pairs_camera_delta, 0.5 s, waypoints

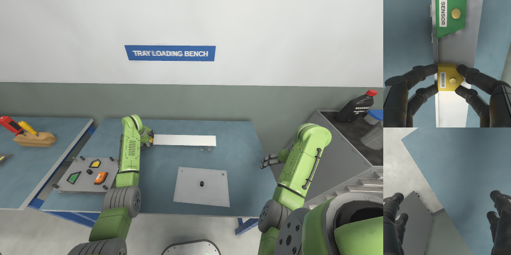R 417 206 655, 0 70 71, -88 -34 33, 126, tips 18 -74 147, 18 74 147, -18 74 147, -18 -74 147. L -262 78 845, 1 36 93, 3 -93 36, 27, tips 19 22 146, 18 -21 146, -18 -21 146, -18 21 146. Base. Camera 750, 0 -70 -71

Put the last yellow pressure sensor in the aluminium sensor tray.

R: position x=+0 y=+0 z=+0 thumb thumb_x=+0 thumb_y=+0 thumb_z=+0 index index_x=+0 index_y=+0 index_z=+0 middle middle_x=+0 middle_y=+0 middle_z=+0 ring ring_x=+0 ring_y=+0 ring_z=+0 | L: position x=-37 y=-15 z=-41 rotation rx=-3.0 ry=-0.3 rz=-0.2 grip=-16 thumb thumb_x=-1 thumb_y=-13 thumb_z=-5 index index_x=+0 index_y=+20 index_z=-8 middle middle_x=+0 middle_y=+20 middle_z=-8 ring ring_x=+0 ring_y=-21 ring_z=-9 | base forward=+0 left=+0 turn_left=+0.0
